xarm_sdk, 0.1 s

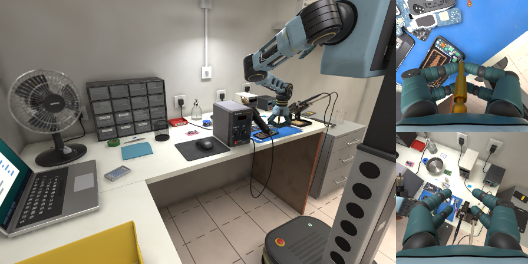R 470 -222 1169, 58 27 -77, 42 -91 0, 35, tips 19 -26 131, 19 26 131, -19 26 131, -19 -26 131. L 378 -26 788, 0 0 -100, -72 -70 1, 4, tips 19 9 108, 19 -11 108, -19 -6 107, -19 5 107. Base. Camera -353 844 1214, 82 -41 -39, -46 -89 -2
right.set_servo_cartesian([469.7, -221.6, 1168.7, -179.8, -39.8, 24.8])
right.set_gripper_position(265)
right.move_thumb(18.6, -25.5, 131.0)
right.move_index(18.6, 25.5, 131.0)
right.move_middle(-18.6, 25.6, 130.9)
right.move_ring(-18.6, -26.0, 130.9)
left.set_servo_cartesian([378.4, -25.7, 788.2, 179.7, 0.1, -45.7])
left.set_gripper_position(32)
left.move_thumb(18.6, 9.5, 108.2)
left.move_index(18.6, -11.0, 108.2)
left.move_middle(-18.6, -5.9, 107.1)
left.move_ring(-18.6, 5.5, 107.4)
base.move(0.0, 0.0, 0.0)

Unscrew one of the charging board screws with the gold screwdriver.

right.set_servo_cartesian([469.8, -221.8, 1168.4, -179.7, -39.9, 24.7])
right.set_gripper_position(261)
right.move_thumb(18.6, -25.3, 130.9)
right.move_index(18.6, 25.6, 130.9)
right.move_middle(-18.6, 25.6, 131.0)
right.move_ring(-18.6, -26.7, 130.8)
left.set_servo_cartesian([372.3, -36.3, 786.7, 180.2, 0.1, -7.7])
left.set_gripper_position(0)
left.move_thumb(18.6, 4.9, 105.3)
left.move_index(18.6, -4.4, 104.3)
left.move_middle(-18.6, -1.2, 103.5)
left.move_ring(-18.6, 0.2, 103.8)
base.move(0.1, 0.0, 0.0)
